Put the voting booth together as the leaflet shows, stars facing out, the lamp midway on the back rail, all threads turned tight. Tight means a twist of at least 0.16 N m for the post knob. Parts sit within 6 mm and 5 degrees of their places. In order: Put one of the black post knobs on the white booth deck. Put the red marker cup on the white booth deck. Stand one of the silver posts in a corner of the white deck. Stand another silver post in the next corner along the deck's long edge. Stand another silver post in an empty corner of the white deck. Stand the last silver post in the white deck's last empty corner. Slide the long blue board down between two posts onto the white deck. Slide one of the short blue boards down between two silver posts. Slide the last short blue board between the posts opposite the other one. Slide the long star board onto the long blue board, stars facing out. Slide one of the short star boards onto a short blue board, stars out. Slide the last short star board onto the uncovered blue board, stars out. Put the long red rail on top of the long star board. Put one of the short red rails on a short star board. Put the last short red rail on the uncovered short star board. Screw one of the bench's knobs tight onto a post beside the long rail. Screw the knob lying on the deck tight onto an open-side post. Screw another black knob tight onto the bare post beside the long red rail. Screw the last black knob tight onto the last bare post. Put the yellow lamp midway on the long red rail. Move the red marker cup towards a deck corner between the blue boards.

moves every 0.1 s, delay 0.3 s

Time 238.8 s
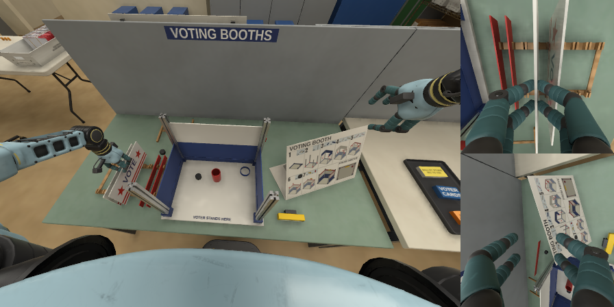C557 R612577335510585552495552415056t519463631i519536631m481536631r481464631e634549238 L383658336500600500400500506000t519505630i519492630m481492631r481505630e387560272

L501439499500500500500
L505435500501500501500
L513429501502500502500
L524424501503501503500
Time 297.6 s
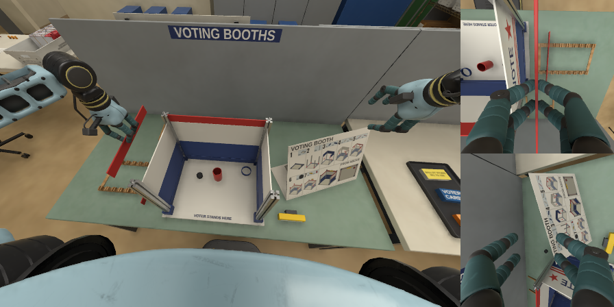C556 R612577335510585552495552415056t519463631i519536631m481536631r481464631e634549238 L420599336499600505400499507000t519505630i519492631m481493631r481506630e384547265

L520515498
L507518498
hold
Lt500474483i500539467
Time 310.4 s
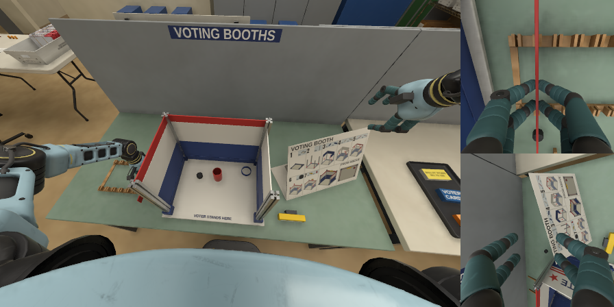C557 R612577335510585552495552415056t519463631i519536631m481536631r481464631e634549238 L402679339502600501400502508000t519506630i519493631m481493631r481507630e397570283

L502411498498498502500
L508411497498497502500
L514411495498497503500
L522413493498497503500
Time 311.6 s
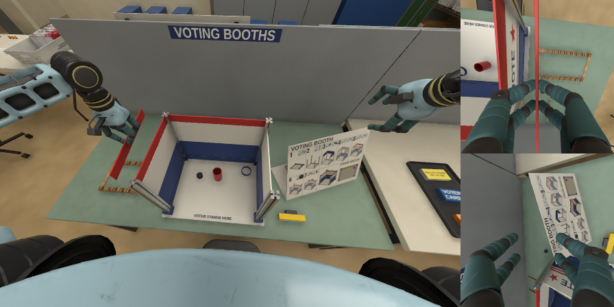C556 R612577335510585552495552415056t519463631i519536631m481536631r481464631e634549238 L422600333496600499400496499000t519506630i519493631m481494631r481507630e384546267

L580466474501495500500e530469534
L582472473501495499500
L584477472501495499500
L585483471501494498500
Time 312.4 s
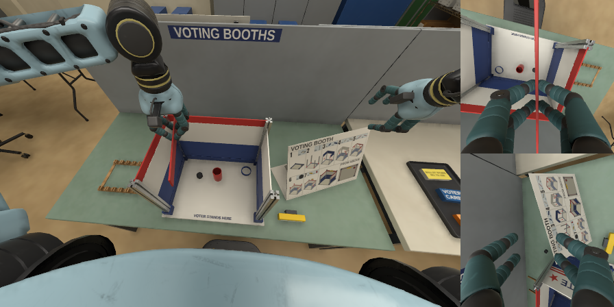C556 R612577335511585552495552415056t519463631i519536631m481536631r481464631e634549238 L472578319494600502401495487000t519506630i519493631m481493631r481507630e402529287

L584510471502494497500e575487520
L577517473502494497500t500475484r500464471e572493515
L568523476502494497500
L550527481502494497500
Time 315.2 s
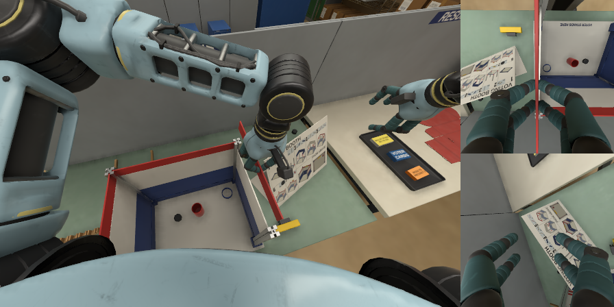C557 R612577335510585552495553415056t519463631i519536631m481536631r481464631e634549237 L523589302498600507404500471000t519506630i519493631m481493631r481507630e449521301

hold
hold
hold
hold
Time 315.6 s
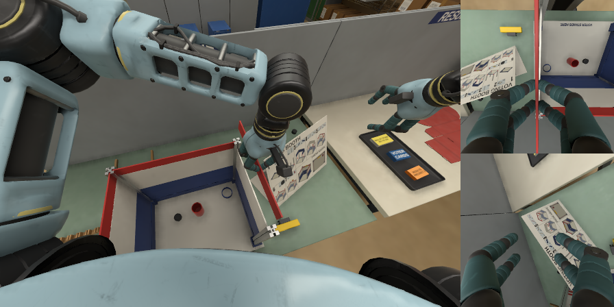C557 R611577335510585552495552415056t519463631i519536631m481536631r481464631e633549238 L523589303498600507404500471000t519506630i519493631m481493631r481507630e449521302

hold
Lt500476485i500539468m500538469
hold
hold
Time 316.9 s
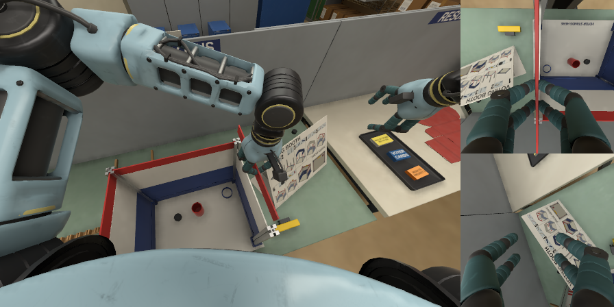C556 R611577335510585552495552415056t519463631i519536631m481536631r481464631e633549238 L522594303498600507404500471000t519506630i519493631m481494631r481507630e448523303

hold
L498500499
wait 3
L498505498503500499500
L499510497505500497500
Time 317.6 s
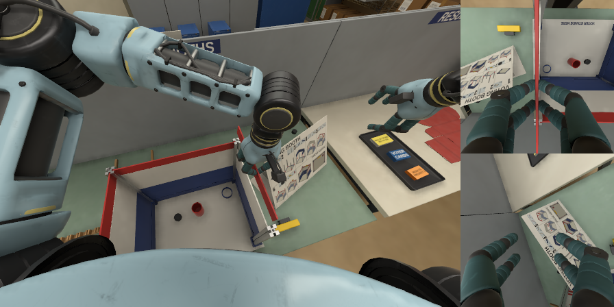C556 R611577335510585552495552415056t519463631i519536631m481536631r481464631e633549238 L522595303498600507404500471000t519506630i519493631m481494631r481507630e448524303

L499514496506500497500
L499514496
L500511495
L500506494
L500502494500501500500
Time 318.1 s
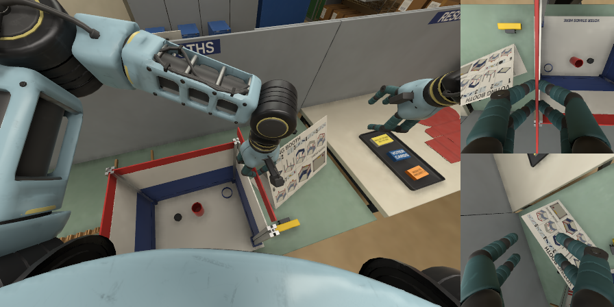C556 R611577335510585552495552415056t519463631i519536631m481536631r481464631e633549238 L522597302500599511404503471000t519506630i519493631m481494631r481507630e448524303

L499500495
L498500496500502500500
L497500497
L497499497
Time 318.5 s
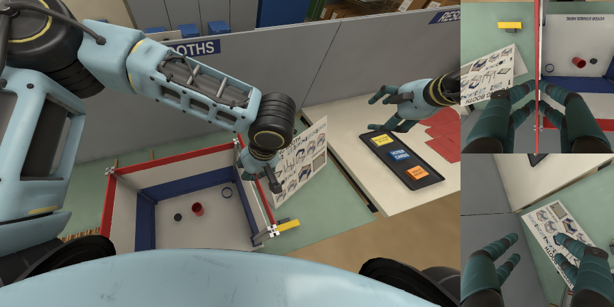C556 R611577335510585552495552415056t519463631i519536631m481536631r481464631e633549238 L523600301501599513404504472000t519506630i519493631m481494631r481507630e449524304

L497499497500501500500
L498499497
L499500497
L500500497
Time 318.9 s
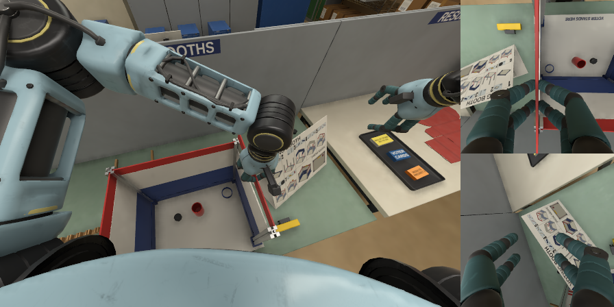C556 R611577335510585552495552415056t519463631i519536631m481536631r481464631e633549238 L522600300501599513404504473000t519506630i519493631m481494631r481507630e449524304

L501500496499499500500
L501501495
L501503495497499499500
L500505496496500499500e500503501
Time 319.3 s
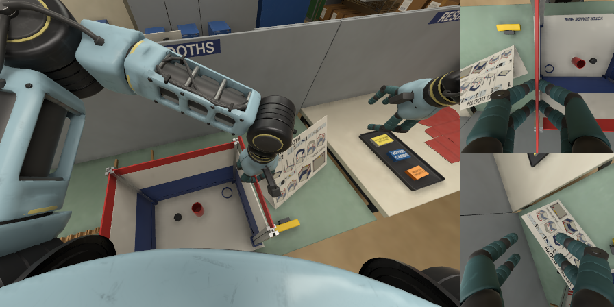C556 R611577335510585552495552415056t519463631i519536631m481536631r481464631e633549238 L522600300501599513404504474000t519506630i519493631m481494631r481507630e449524304

L499507498495500498500
L498508500495500498500
L498507501495500498500
L498505502t500476486r500464470
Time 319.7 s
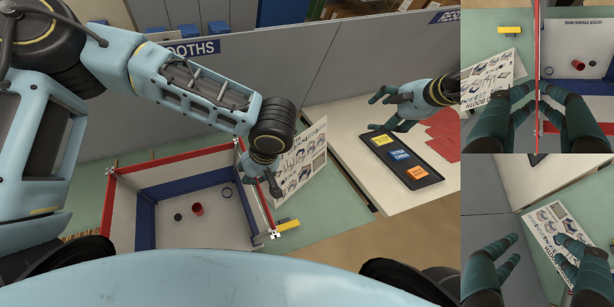C556 R611577335510585552495552415056t519463631i519536631m481536631r481464631e633549238 L523601299501599511404504473000t519506630i519493631m481493631r481507630e449525304

L498502504
L497500503
L497500502500499500500
L496500501
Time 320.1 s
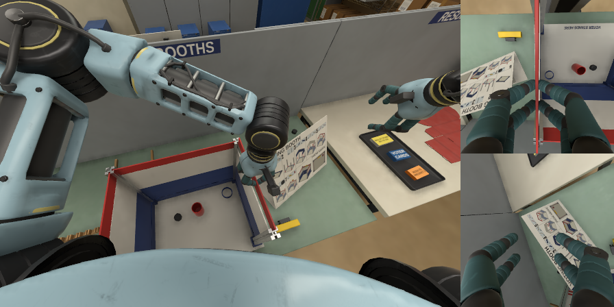C556 R611577335510585552495552415056t519463631i519536631m481536631r481464631e633549238 L523604299503600505404504473000t519506630i519493631m481493631r481507630e448527305

L496500500500498500500
hold
L497499500
L497499500500499500500
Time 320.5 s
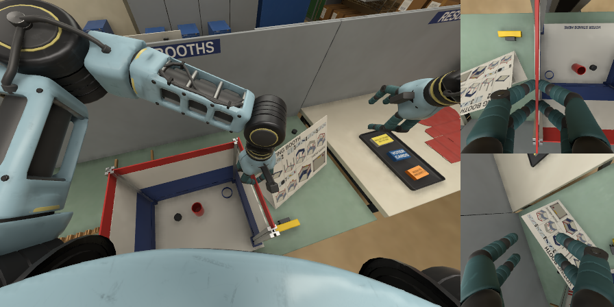C556 R611577335510585552495552415056t519463631i519536631m481536631r481464631e633549238 L522604300503600504404504472000t519506630i519493631m481493631r481507630e447527305

hold
L498501500500500500500
L500502501
L500504500
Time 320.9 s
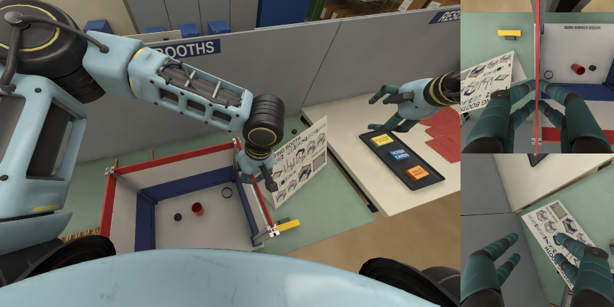C556 R611577335510585552495552415056t519463631i519536631m481536631r481464631e633549238 L522604300503600504404504471000t519506630i519493631m481493631r481507630e446527305

L500505499
hold
L499502499
L499500499500501499500
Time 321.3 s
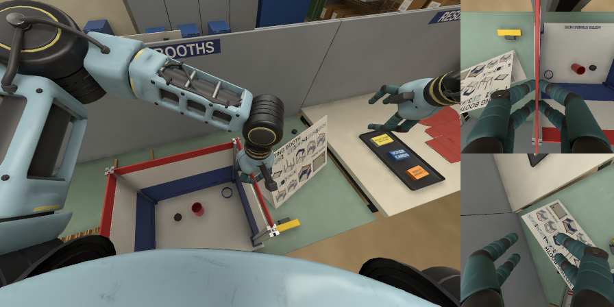C556 R611577335510585552495552415056t519463631i519536631m481536631r481464631e633549238 L522604301503600504404504471000t519506630i519493631m481493631r481507630e447528305

hold
hold
hold
L500506498499500499500
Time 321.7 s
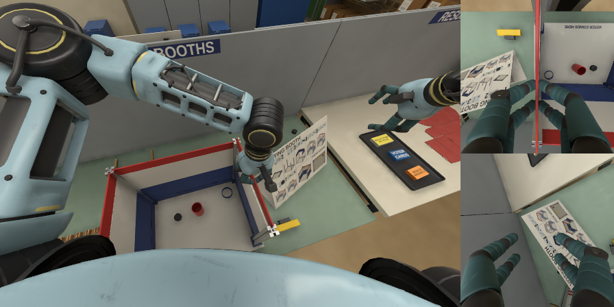C556 R611577335510585552495552415056t519463631i519536631m481536631r481464631e633549238 L522605301503600504404504471000t519506630i519493631m481493631r481507630e447528305

L500512497
L500515497
L499514498
hold
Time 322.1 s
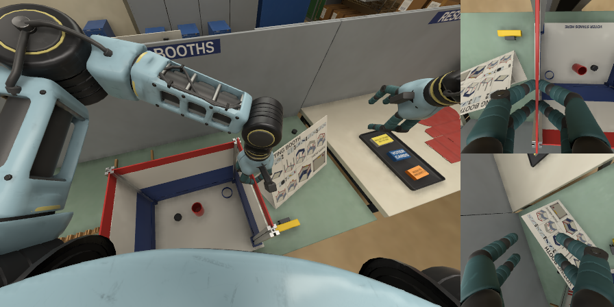C556 R611577335510585552495552415056t519463631i519536631m481536631r481464631e633549238 L522606301504600504404505472000t519506630i519493631m481493631r481507630e447529306

L499505499
hold
hold
hold
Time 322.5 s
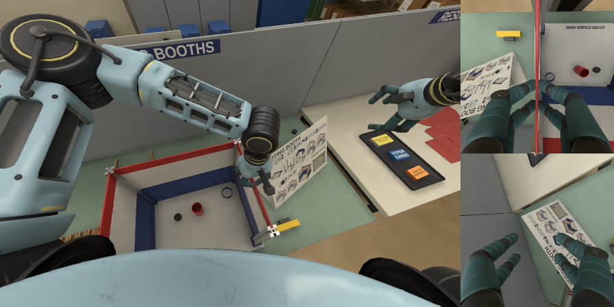C556 R611577335510585552495552415056t519463631i519536631m481536631r481464631e633549238 L522610300504600503404505472000t519506630i519493631m481493631r481507630e447531306

Lt500482491i500532478m500531478r500471480
Lt500494497i500512494m500512494r500489494
Lt500501500i500499500m500499500r500501500
Lt500503500i500497500m500497500r500503500
Lt500505500i500495500m500495500r500504500
L499497499t500515500i500484499m500484499r500516500
L499486499t500515500m500485500
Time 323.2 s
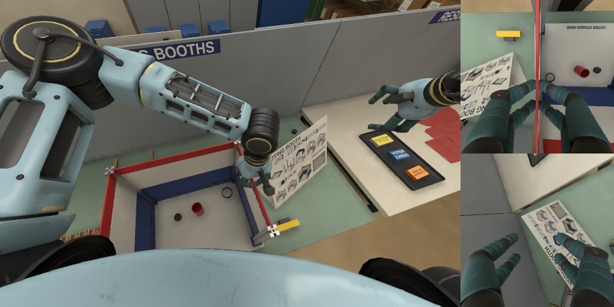C556 R611577335510585552495552415056t519463631i519536631m481536631r481464631e633549238 L522611300504600503404505472000t519507631i519493631m481493631r481508630e448532306

L497474500500499500500t500510500i500490500m500489500r500510501e495488496
L491466505499494500500t500503500m500496500e487485495
L482465512497488500500e478485494
L466470525496482500500
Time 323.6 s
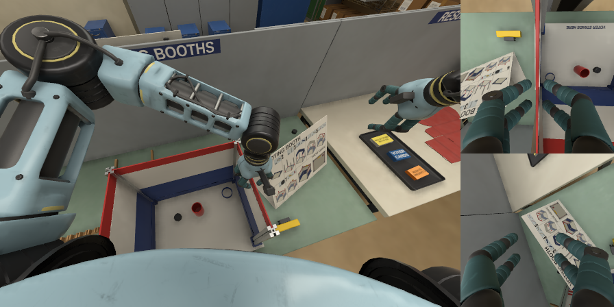C556 R611577335510585552495552415056t519463631i519536631m481536631r481464631e633549238 L522610300504600503404505472023t519520631i519481631m481481631r481519631e447531306

L449478537494478501500
L436487544493476502500
L429494545493476503500e444507487
L425501542493477503500e447509484
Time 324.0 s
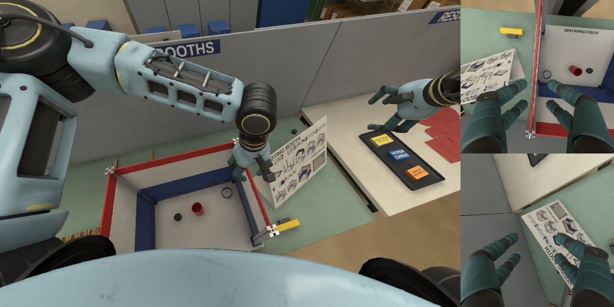C556 R611577335510585552495552415056t519463631i519536631m481536631r481464631e633549238 L519601303504600502407504464030t519523631i519477631m481477631r481523631e440527305

L424505540494478504500e451510482
L423509536495478504500e454513481
L421513533495477505500e458514480
L420517529496477505500e462514479
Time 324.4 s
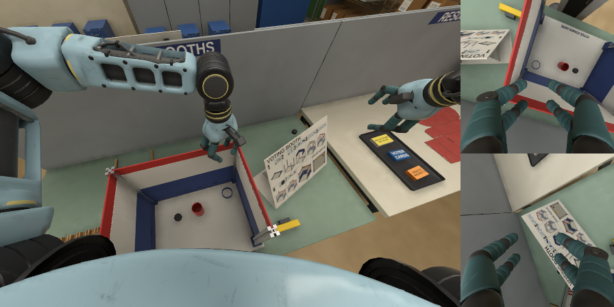C557 R612577335510585552495552415056t519463631i519536631m481536631r481464631e634549238 L497596318503600494421499439030t519523631i519477631m481477631r481523631e423528300

L419521526497477505500e466514479
L419525522498476505500
L419528517498476505500
L420532512498475505500
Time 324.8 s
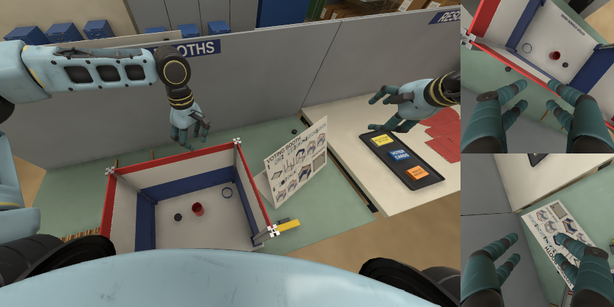C556 R612577335510585552495552415056t519463631i519536631m481536631r481464631e634549238 L473600329502599489438493422030t519523631i519477631m481477631r481523631e408533294

L421535507499475505500
L422538501500475505500
L423541497501475506500
L425544491501475505500
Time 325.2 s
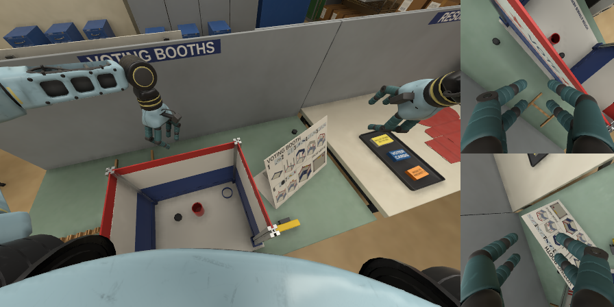C556 R612577335510585552495552415056t519463631i519536631m481536631r481464631e634549238 L448608335501599486461488409030t519523631i519477631m481477631r481523631e397538286

L428547487502475505500
L431550481503474505500
L434552477503474504500
L437554473504474504500
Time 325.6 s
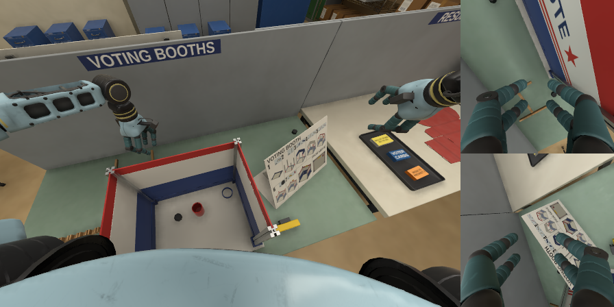C556 R612577335510585552495552415056t519463631i519536631m481536631r481464631e634549238 L424620336501599486488487402030t519523631i519477631m481477631r481523631e390545277

L441556469504475503500
L445559466505476503500
L449560463505476503500
L454562461505476503500
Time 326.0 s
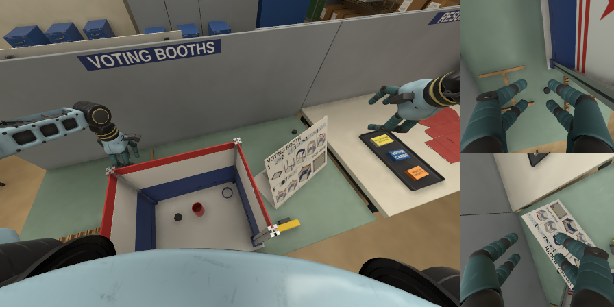C556 R612577335510585552495552415056t519463631i519536631m481536631r481464631e634549238 L402637330501599489517489402030t519523631i519477631m481477631r481523631e384552267

L459563460505476502500e499515487
L466561463505478501500
L472557467505480501500
L481549476504484501500
